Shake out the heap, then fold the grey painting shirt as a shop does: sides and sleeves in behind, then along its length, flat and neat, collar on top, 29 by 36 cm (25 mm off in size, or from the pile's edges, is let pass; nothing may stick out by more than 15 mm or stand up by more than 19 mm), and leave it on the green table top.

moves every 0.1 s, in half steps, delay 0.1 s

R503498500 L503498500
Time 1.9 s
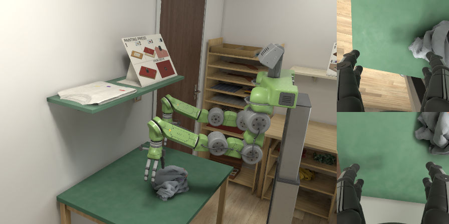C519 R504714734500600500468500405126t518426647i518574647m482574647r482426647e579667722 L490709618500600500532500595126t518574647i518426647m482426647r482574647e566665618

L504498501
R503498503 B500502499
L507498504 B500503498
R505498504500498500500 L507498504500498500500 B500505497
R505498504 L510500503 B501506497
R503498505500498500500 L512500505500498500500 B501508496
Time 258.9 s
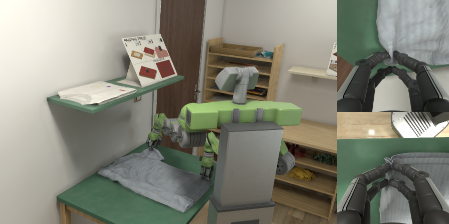C519 R567753684501600500450501413000t518490647i518507647m482498644r482484645e622713636 L480749777479594526423500436000t518505647i518490648m482494646r482503647e512673687

R498492493 L486466473498488499500
R498492490504500498500 L482464462498488499500
R496490489 L479458459498488499500
R496490489504500498500 L478462458498488499500
R498492490 L478466461497488497500
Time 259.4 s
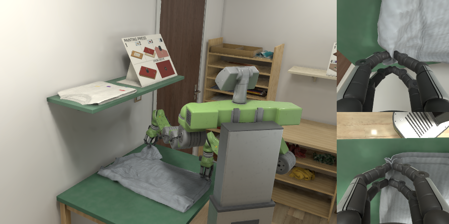C519 R566751683502600503451504413000t518490647i518507647m482498644r482484645e623712635 L475740770477595523430501429000t518505647i518490648m482494646r482503647e511687681

R496492489504502498500 L476472460498484496500
R496492489504502498500 L475474458501482496500
R495492488504502498500 L473478454502480494500
R494494485504502498500 L472478453501480493500
R494494485504502498500 L470480452501480493500
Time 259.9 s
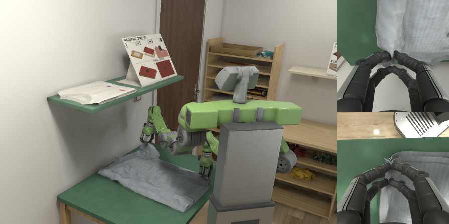C519 R564749680504600507449508414000t518490647i518507647m482498644r482484645e623711634 L468734759478595520442504419000t518505647i518490648m482494646r482503647e507692675

R493494486504502498500 L469484450502480494500
R493496486503504497500 L469488450502480494500
R493498486504504498500 L469492450501480493500
R493498486504502498500 L470496452502482491500
R493500486505500497500 L472502453502486491500
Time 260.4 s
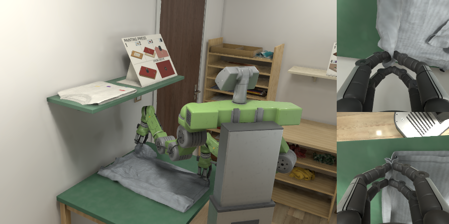C519 R563748677506599510447511416000t518490647i518506647m482498644r482484645e622710634 L460731748480596519456508410000t518505647i518490648m482494646r482503647e504695669

R494502485 L470508452502488491500
R494504485504502498500 L470512452504488493500
R493504486504502498500 L472518453502488494500
R493504486504502498500 L473520454501488493500
R495506488504502498500 L475520458502488491500
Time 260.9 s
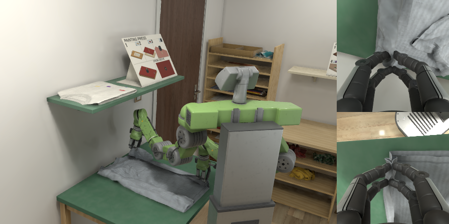C519 R560749674508599514447516417000t518490647i518506647m482498644r482484645e622711633 L452734734485597519469514406000t518505647i518490648m482494646r482503647e499701660

R496506489504500498500 L476520460504488493500
R498508490504500498500 L478526461502490494500
R496508489504502498500 L478532461502492494500
R498510490504502498500 L478538464502492494500
R496512492504500498500 L480542465502492494500
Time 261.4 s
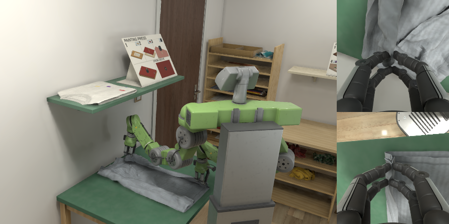C519 R559751671510598518446521418000t518490647i518506646m482498644r482484645e621712633 L445742724490597521479518404000t518505647i518490648m482494646r482503647e497706653

R496512492504500498500 L481542466502494494500
R498512493504502498500 L483540470504494495500
R499510494504502498500 L490530478504494495500
R501506496504500498500 L494518485504494495500
L499508492503496497500
